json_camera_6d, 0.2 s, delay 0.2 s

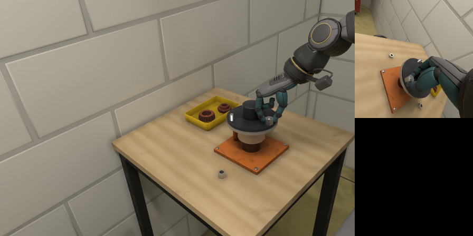R 221 0 689, 11 86 51, -94 -7 33, 4, tips 11 28 104, 13 52 105, 6 36 54. Base. Camera 504, -12 -85 -51
{"arm": {"position": [0.221, 0.000, 0.689], "rotation": [-0.315, 0.513, -0.798, -0.942, -0.070, 0.327], "gripper": 0.004, "thumb": [0.011, 0.028, 0.104], "index": [0.013, 0.052, 0.105], "middle": [0.006, 0.036, 0.054]}, "base": [0.000, 0.000, 0.000]}

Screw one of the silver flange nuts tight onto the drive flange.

{"arm": {"position": [0.220, 0.000, 0.689], "rotation": [0.010, 0.510, -0.860, -0.993, 0.108, 0.052], "gripper": 0.006, "thumb": [0.011, 0.026, 0.104], "index": [0.013, 0.055, 0.105], "middle": [0.006, 0.036, 0.055]}, "base": [0.000, 0.000, 0.000]}
